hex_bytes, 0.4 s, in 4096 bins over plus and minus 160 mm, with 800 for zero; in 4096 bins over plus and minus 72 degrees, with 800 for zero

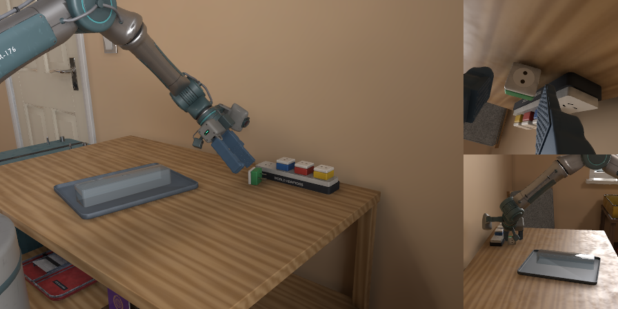R 35 323 1031, 65 70 -30, 42 0 91, 51. Base. Camera 1152, -1 28 96, 100 2 0

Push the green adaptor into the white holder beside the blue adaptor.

81E7DB938800800800700800800800
